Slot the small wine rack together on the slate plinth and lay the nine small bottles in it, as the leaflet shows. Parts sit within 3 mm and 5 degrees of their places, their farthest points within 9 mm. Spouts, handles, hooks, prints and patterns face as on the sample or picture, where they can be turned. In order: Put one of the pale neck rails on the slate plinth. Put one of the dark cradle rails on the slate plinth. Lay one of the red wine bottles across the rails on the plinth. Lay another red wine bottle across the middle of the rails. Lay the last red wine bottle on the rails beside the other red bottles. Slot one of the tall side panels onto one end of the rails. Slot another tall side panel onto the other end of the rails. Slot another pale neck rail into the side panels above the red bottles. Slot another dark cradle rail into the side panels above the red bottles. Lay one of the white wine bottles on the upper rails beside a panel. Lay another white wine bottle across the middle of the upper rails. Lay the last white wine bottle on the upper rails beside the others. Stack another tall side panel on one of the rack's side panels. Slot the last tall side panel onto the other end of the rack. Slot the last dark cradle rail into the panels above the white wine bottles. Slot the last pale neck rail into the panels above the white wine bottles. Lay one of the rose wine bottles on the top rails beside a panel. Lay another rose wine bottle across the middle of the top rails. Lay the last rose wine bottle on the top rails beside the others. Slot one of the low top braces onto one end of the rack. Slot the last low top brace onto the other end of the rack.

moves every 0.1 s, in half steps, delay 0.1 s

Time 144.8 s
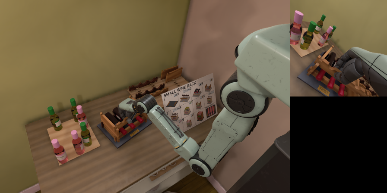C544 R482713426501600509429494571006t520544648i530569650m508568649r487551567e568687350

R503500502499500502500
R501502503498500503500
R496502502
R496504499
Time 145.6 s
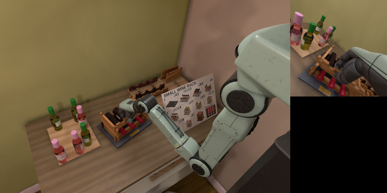C544 R482714426499600507430494571006t519544648i530569650m508568649r487551567e568687350

R502502504
R501502503
R498504496
hold
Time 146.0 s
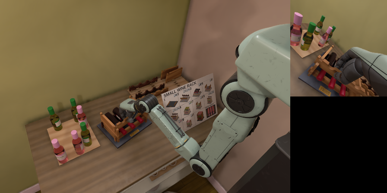C544 R483714426498600507430494571006t519544648i530569650m508568649r487551567e569687350

R498506499
hold
R500504500
hold
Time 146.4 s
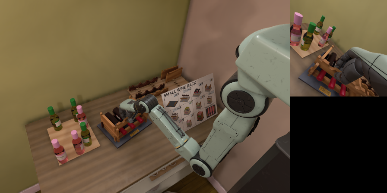C544 R483714426498600507430494571006t519544648i530569650m508568649r487551567e569687350

hold
R500502500t501513496i499494498m500494498
Rt500501500i500500501m500499500
R498500499t500499500i500501500m500501500
hold
Rt500500499i500501499m500501499
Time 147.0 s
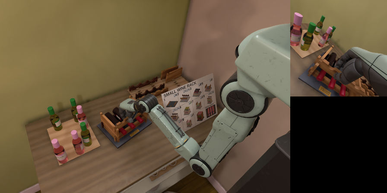C544 R483714426498600506430494571009t519541649i530570650m508570650r487551567e569687350

R500502500t500500499i500501500m500501500
Rt500496500i500505500m500505500r500500501
Rt500494500i500506500m500506500r500498506
Ri500504500m500505500
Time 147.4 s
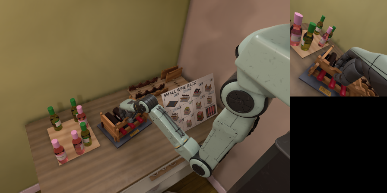C544 R482714426498600506430494571014t519539648i530573650m508573650r487551568e569687350

R500496500t500498500r500499506
R500482500r500499507
R501464503r500499506
R501452523503502495500
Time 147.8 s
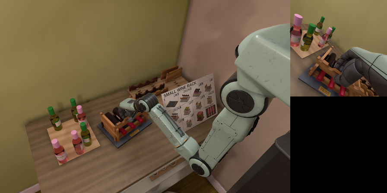C544 R482712426498600506430494571021t519536648i530576650m508576650r487549577e568687350

R503452546508504491500r500500502
R505466574511506488500
R508486595513508485500
R510498603514508483500
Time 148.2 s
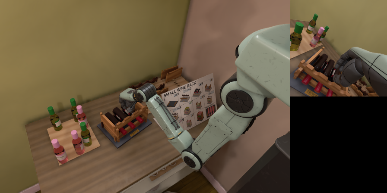C544 R484703439505599513432494573021t519536648i530576650m508576650r487549580e561686357

R510502603514508483500
R511506602513508485500
R511508602515506486500
R511508602515506486500
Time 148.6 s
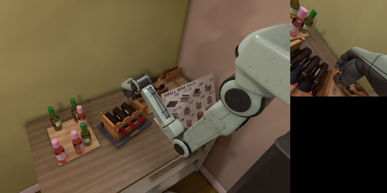C544 R487704462519596521436496576021t519536648i530576650m508576650r487549580e552683369

R511510602513506485500
R512510603513506485500
R512510603515506486500
R513510601513506487500
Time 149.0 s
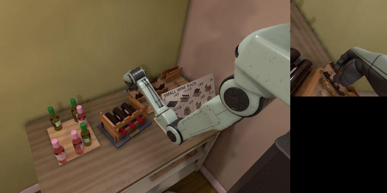C544 R490705485531591528439497579021t519536648i530576650m508576650r487549580e545678381

R513508601513504487500
R515508602512504486500
R513510601512504486500
R514508597513502487500
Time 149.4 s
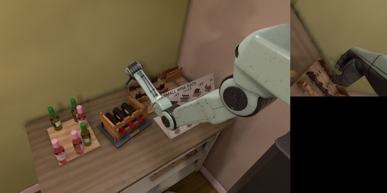C544 R494707508542584533442497581021t519536648i530576650m508576650r487549580e539670394

R513508591512502489500
R514506579511500491500
R511504566508498491500
R509504547506500495500
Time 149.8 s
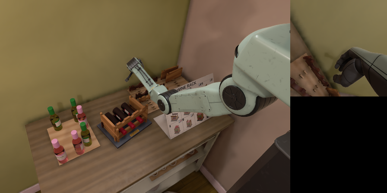C544 R497708528550577539443496582021t519536648i530576650m508576650r487549580e534659408

R506502531504500498500
R503502514503498499500
R499500504
hold
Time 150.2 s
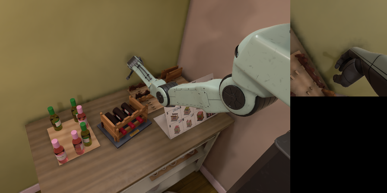C544 R499708534552575540443495582021t519536648i530576650m508576650r487549580e532653414

R498500499
hold
hold
R500502500
R500512500e500514500
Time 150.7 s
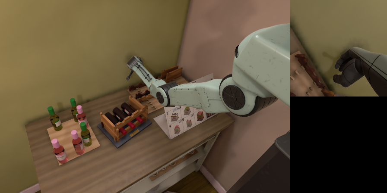C544 R498708534551575541443495582021t519536648i530576650m508576650r487549580e532653414

R500526500e500530500
R500542500e500538500
R500550500e499538502
R500546500e499538502
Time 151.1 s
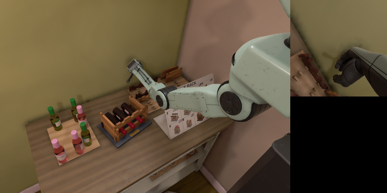C544 R498716534551575541443495582021t519536648i530576650m508576650r487549580e532658414

R500540500e500538500
R500536500e500538500
R500538500e500538500
R500538500e500540500
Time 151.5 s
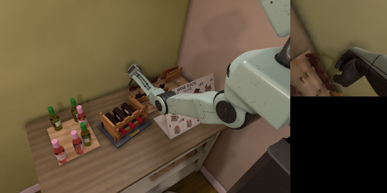C544 R498725534551575541443495582021t519536648i530576650m508576650r487549580e532667414

R500538500e500540500
R500532500e501540498
R500518500e501534498
hold
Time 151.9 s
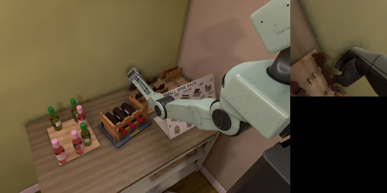C544 R498733534551575541443495582021t519536648i530576650m508576650r487549580e532675414

hold
hold
hold
hold
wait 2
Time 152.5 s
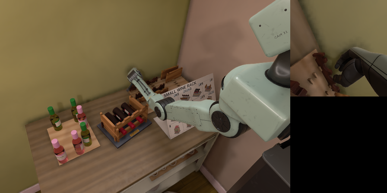C544 R498733534551575541443495582021t519536648i530576650m508576650r487549580e532677414

hold
R500512500
R499526502500502500500
R501534503
R499534502
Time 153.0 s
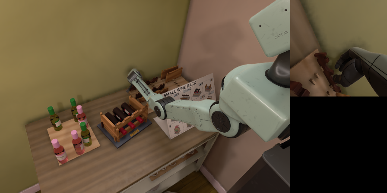C544 R498736534552575540443495582021t519536648i530576650m508576650r487549580e532676415

R500532500
R500530500
R500526500
R498518499
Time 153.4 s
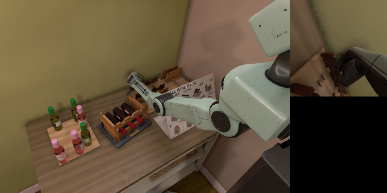C544 R498743534552575540443495582021t519536648i530576650m508576650r487549580e530673417

R498510499
R500504500
hold
Rt500501500i500498500m500499500
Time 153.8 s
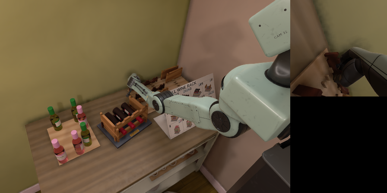C544 R498746534552575540443495582021t519536648i530576650m508576650r487549580e529671419

Rt500504500i500495500m500496500
hold
Rt500504500i500499500m500495500
Rt500503500m500495500
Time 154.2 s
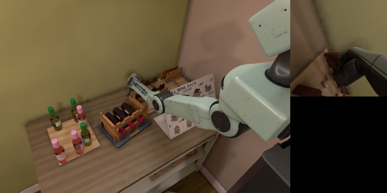C544 R498746535552575541443495582014t519539648i531573650m508573650r487549580e529671419

Rt500503500m500495500
Rt500503500m500495500
Rt500504499i500496499m500499499
Rt501513496i499491498m499495497r500500497
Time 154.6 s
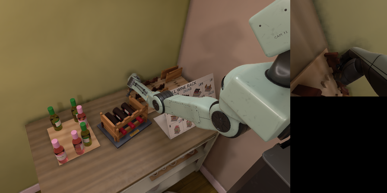C544 R498746535552575541443495582011t519541649i531574650m508569650r487549580e529671419

Rt503522492i498487496m499491495r500500496
Rt503523491i498487495m499488494
R500492500t503523491m499487494r500500497
R498484499r500500497
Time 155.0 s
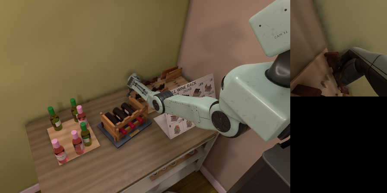C544 R498746535552575540443495582006t520544648i530569649m508569649r487549576e529671419

R498470499t502519493i499493498m499489495r500500497
R500460500t502521492i499492498m499488495r500500497
R502456501t501515495i499495499m499491496r500501497
R503458499t501516495i499493498m499490496r500501497
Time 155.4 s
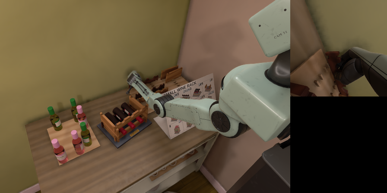C544 R498738534552575541443495582006t520544648i530570650m508569650r487549572e531675416

R500466500t501518493i499492497m499489495r500501497
R500478500t501521492i499490496m500488494r500501497
R500490500t502522491
Rr500502499
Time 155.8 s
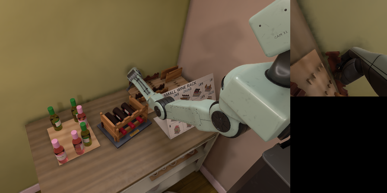C544 R498732534552575540443495582006t520544648i530569649m508569650r487550568e532677414

R500498500
hold
hold
hold
R500496500
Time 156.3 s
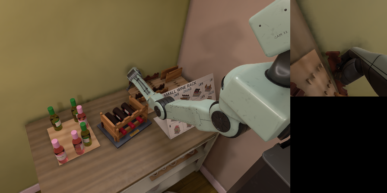C544 R498732534552575540443495582006t520544648i531570649m509569650r487552568e532677415

R500486500e499486502
R500470500e499468502
R500456500e500458500
R501448498e500460500
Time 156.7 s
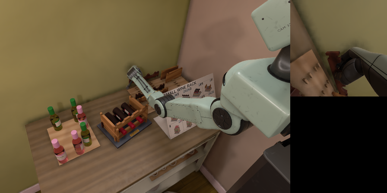C544 R498727535552575540443495582006t520544648i531570649m509569650r487552568e532673415

R501450498t500522492m498487494e500460500
R500456500e500458500
R500458500e500458500
R500458500e500458500
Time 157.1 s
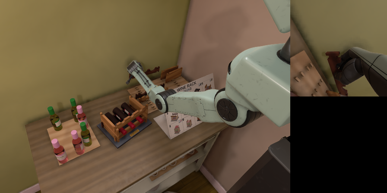C544 R498716535552575540443495582006t520544648i531569649m508568650r487552568e532664414

R500458500e500458500
R500460500e499458502
R500464500e499458502
R500476500e499460502
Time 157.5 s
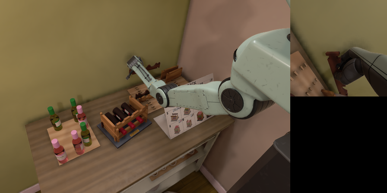C544 R498707535552575540443495582006t520544648i531569649m508568650r487552568e532655414

R498490499i499492497m499487493e499478502
hold
hold
hold
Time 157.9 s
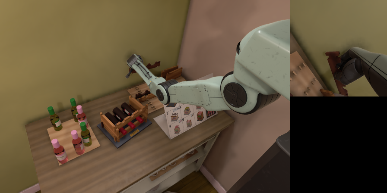C544 R498705534552575540443495582006t520544648i531570649m509568650r487552568e532649415

hold
R494496484
R483496464501498498500
R473496440501496498500
R465494423501494498500
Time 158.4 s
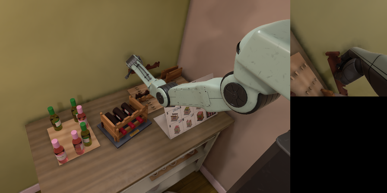C544 R496705531552575541443495582006t520544648i531570649m509568650r487552568e532653411

R459494411499494497500
R457494407499494497500
R458494406499494497500
R458494406499494497500
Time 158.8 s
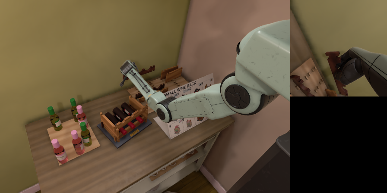C544 R487704512550575544438495579006t520544648i531570649m509568650r487552568e533664397

R456494405501494498500
R457494403501494498500
R457496403499494497500
R456496405499494497500
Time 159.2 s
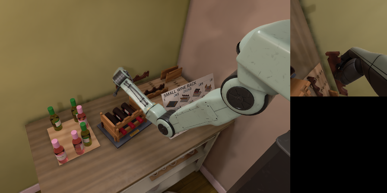C544 R478702491548574547434495575006t520544648i531570649m509568650r487552568e534671384

R456496405498494499500
R458496406498494499500
R459498404499494497500
R458502406499494497500
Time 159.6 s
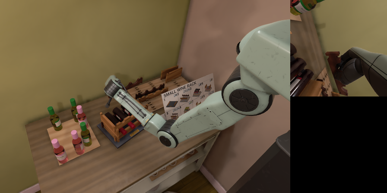C544 R468701470546574550430496571006t520544648i531570649m509568650r487552568e534675373

R461510415499494497500
R468516430499494497500
R481526453500496500500
R490534476500496500500
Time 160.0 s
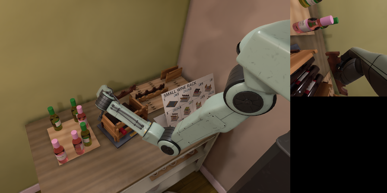C544 R460703451545572552427497568006t520544648i531570649m509568650r487552568e534676366

R496532492
R500528500
R500516500
Rt499519493i499494499r500500499
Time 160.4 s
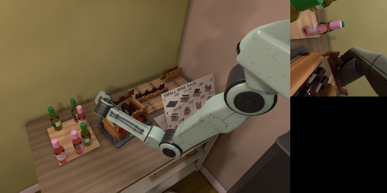C544 R458710448544572553425497567006t520544648i531570649m509568650r487552568e536677364

R500498500t498515495i499496499m499490495
hold
hold
R499502502498502499500
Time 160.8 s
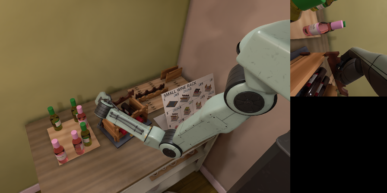C544 R458711448544572553425497567007t520543648i531570650m509568650r487552567e536677364

R499506502497502498500
R499508502
R500508500
R500510500
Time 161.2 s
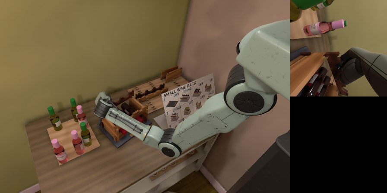C544 R458712448545573551426499567007t520543648i531570650m509568650r487552567e535677365

R500510500
R500506500
R500504500
hold
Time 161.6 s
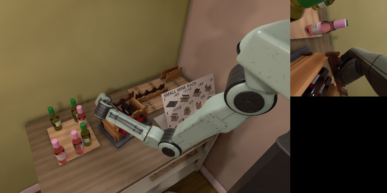C544 R458714448545573551426498567007t519543648i531570650m509568650r487552567e535677365

hold
hold
hold
hold
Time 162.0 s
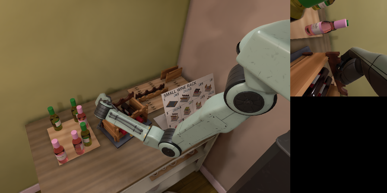C544 R458714448545573551426499567007t520543648i531570650m509568650r487552567e535677365

R500502500498500499500
R500504500
R501506498
R501508498
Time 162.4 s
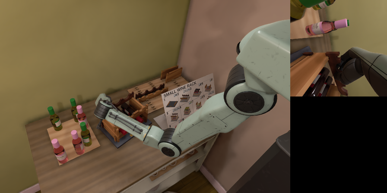C544 R458715448546573551426499567007t519543648i531570650m509568650r487552567e535677365

R500508500
R502508501
R502508501i500496499m499489494
R500506500
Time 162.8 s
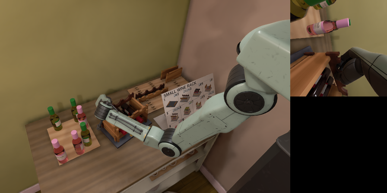C544 R458717448546573551426499567007t519544648i531570650m509569650r487552567e535677365

R499504497
R499504497
R500504500
Rt499518493i499495498m499488494
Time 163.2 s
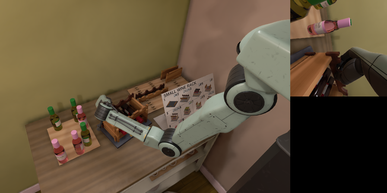C544 R458718448545573551426499567007t519544648i531570650m509568649r487552567e535677365

R500504500t500520492i499494498m498487493
Rt500523491i498493498m498486493
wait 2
R502502501
R503502502t501517494i500494498m500489495
R503500502t500506498i500498499m500496498
Rt500499500i500501500m499500500
Rm499501500
